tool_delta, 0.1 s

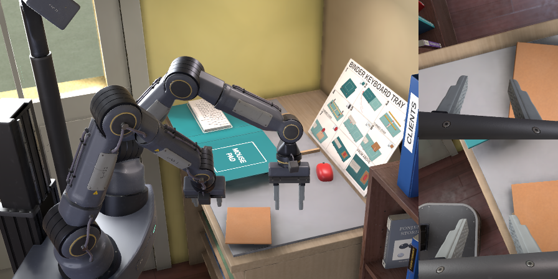R -62 1006 1349, 3 88 47, 100 0 -7, 55. L 166 1007 1320, -2 97 -24, -100 0 7, 55. Base. Camera 1111, -3 51 86, 100 6 0

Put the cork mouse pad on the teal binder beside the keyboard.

R499500503500500500500 L499500503 B500500500
